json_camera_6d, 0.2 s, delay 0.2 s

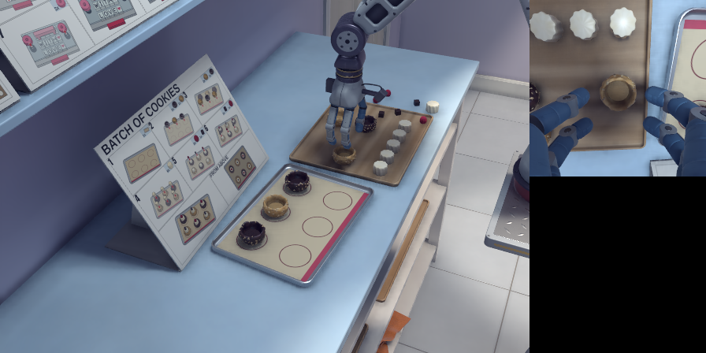R 194 -103 1448, 4 80 60, -47 54 -70, 58, tips 19 -37 146, 18 37 146, -18 36 146, -18 -37 146. Camera 1743, -5 -80 -60
{"arm": {"position": [0.194, -0.103, 1.448], "rotation": [0.881, 0.256, -0.398, -0.472, 0.542, -0.695], "gripper": 0.058, "thumb": [0.019, -0.037, 0.146], "index": [0.018, 0.037, 0.146], "middle": [-0.018, 0.036, 0.146], "ring": [-0.018, -0.037, 0.146]}}

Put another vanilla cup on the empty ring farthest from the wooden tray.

{"arm": {"position": [0.193, -0.093, 1.456], "rotation": [0.881, 0.255, -0.398, -0.471, 0.544, -0.694], "gripper": 0.058, "thumb": [0.019, -0.037, 0.146], "index": [0.018, 0.037, 0.146], "middle": [-0.018, 0.036, 0.146], "ring": [-0.018, -0.037, 0.146]}}
